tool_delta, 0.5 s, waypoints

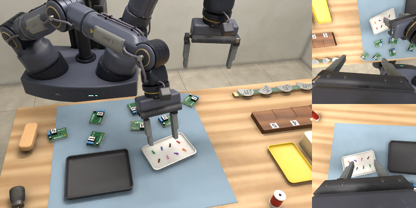R 39 562 496, 16 91 -39, -94 1 -35, 60. L 157 420 647, 0 100 0, -100 0 -1, 110. Camera 636, 2 67 75, 100 -4 0

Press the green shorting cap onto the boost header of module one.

R509475520500507495500 L500500500
